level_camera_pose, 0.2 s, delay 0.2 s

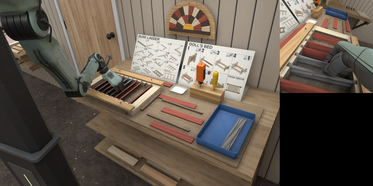R -225 773 1232, 12 93 35, 68 18 -71, 0, tips 20 43 148, 22 68 150, 8 53 88, -13 48 78. Camera 1642, -7 56 83, 99 12 0
R444693558512593535568518429000t500500500i500500500m500500500r500500500

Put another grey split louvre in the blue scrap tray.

R446691556500590543565533432000t501513496i502490497m500500494r500500494
